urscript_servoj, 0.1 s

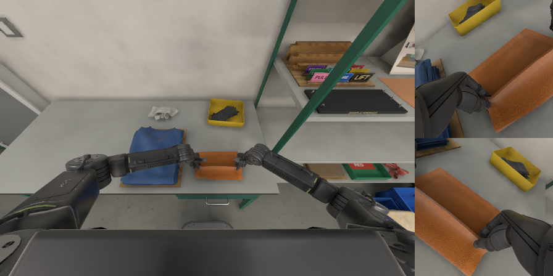R joints 24 42 -56 99 37 -61 51, 425 -161 176, -34 16 -93, 94 5 -34, 0, tips 16 29 106, 18 42 105, 5 39 105, -10 38 102, -23 40 92. L joints 48 31 -89 94 36 -59 76, 425 48 176, -35 -16 -93, -94 7 34, 0, tips 12 -35 105, 19 -44 106, 3 -40 107, -10 -38 102, -24 -40 91. Torso joints 839. Base. Head 0 54. Camera 126 -1 861, 58 0 -82, 0 -100 0
servoj([0.4121, 0.7367, -0.9829, 1.7273, 0.6379, -1.0632, 0.8830]) # right
rq_move(255) # right
set_thumb([0.016, 0.029, 0.106]) # right
set_index([0.018, 0.042, 0.105]) # right
set_middle([0.005, 0.039, 0.105]) # right
set_ring([-0.010, 0.038, 0.102]) # right
set_little([-0.023, 0.040, 0.092]) # right
servoj([0.8297, 0.5361, -1.5581, 1.6461, 0.6339, -1.0248, 1.3319]) # left
rq_move(255) # left
set_thumb([0.012, -0.035, 0.105]) # left
set_index([0.019, -0.044, 0.106]) # left
set_middle([0.003, -0.040, 0.107]) # left
set_ring([-0.010, -0.038, 0.102]) # left
set_little([-0.024, -0.040, 0.091]) # left
set_torso([0.839])
set_base([0.000, 0.000, 0.0000])
set_head([-0.0015, 0.9510])

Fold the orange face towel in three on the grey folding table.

servoj([0.4144, 0.7333, -0.9832, 1.7191, 0.6390, -1.0607, 0.8788]) # right
rq_move(254) # right
set_thumb([0.017, 0.069, 0.084]) # right
set_index([0.015, 0.021, 0.095]) # right
set_middle([0.004, 0.031, 0.100]) # right
set_little([-0.023, 0.041, 0.092]) # right
servoj([0.8264, 0.5369, -1.5591, 1.6497, 0.6284, -1.0256, 1.3360]) # left
set_thumb([0.018, -0.070, 0.085]) # left
set_index([0.016, -0.024, 0.096]) # left
set_middle([0.005, -0.029, 0.099]) # left
set_little([-0.023, -0.040, 0.091]) # left
set_base([0.000, 0.000, -0.0003])
